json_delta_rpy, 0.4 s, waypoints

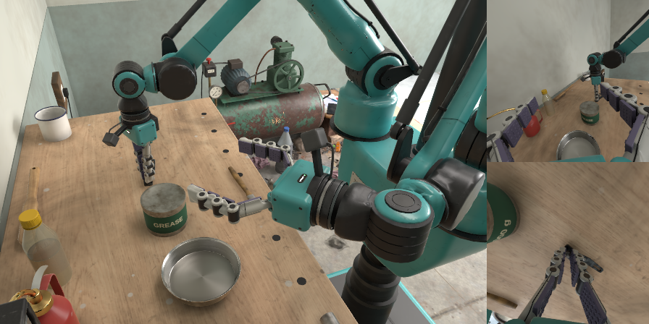R 617 -247 32, 0 0 -100, 40 -92 0, 10. L 532 120 291, 61 -79 -7, -79 -62 5, 116. Camera 649 543 619, -28 -76 -59, -94 35 1

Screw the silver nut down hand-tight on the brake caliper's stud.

{"right": {"position": {"x": 0.0, "y": 0.3, "z": -1.2}, "rotation": {"roll": -0.1, "pitch": -0.1, "yaw": 0.4}, "grip": 0.22}, "left": {"position": {"x": 0.2, "y": 0.5, "z": 0.0}}}
